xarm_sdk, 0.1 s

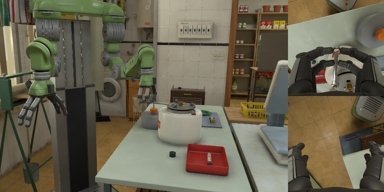R 511 -379 206, 0 -1 -100, -38 92 -1, 126, tips 19 -86 139, 18 86 140, -18 86 139, -18 -86 139. L 477 151 181, 5 2 -100, -45 89 0, 13, tips 18 16 130, 18 -13 130, -18 -10 131, -18 12 130. Base. Camera 1479 -674 503, -76 61 -21, 62 78 1
right.set_servo_cartesian([511.3, -379.1, 206.4, -179.6, -0.2, -157.6])
right.set_gripper_position(850)
right.move_thumb(18.6, -86.1, 139.1)
right.move_index(18.4, 85.8, 139.5)
right.move_middle(-18.4, 85.9, 139.3)
right.move_ring(-18.4, -86.3, 139.2)
left.set_servo_cartesian([476.9, 151.2, 181.0, -180.0, 3.2, -152.9])
left.set_gripper_position(89)
left.move_thumb(18.4, 15.7, 130.1)
left.move_index(18.4, -13.4, 130.1)
left.move_middle(-18.4, -10.5, 130.5)
left.move_ring(-18.4, 11.9, 130.5)
base.move(0.0, 0.0, 0.0)

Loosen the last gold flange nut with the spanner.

right.set_servo_cartesian([511.0, -379.1, 206.6, -179.6, -0.2, -157.6])
right.move_thumb(18.6, -86.2, 139.5)
right.move_index(18.4, 86.1, 139.3)
right.move_middle(-18.4, 86.2, 138.8)
right.move_ring(-18.4, -86.0, 138.8)
left.set_servo_cartesian([480.0, 151.5, 181.4, -180.1, 3.2, -152.4])
left.set_gripper_position(0)
left.move_thumb(18.4, 3.9, 123.7)
left.move_index(18.4, 6.3, 117.0)
left.move_middle(-18.4, 6.9, 117.9)
left.move_ring(-18.4, -7.2, 117.6)
base.move(0.0, 0.1, 0.0)
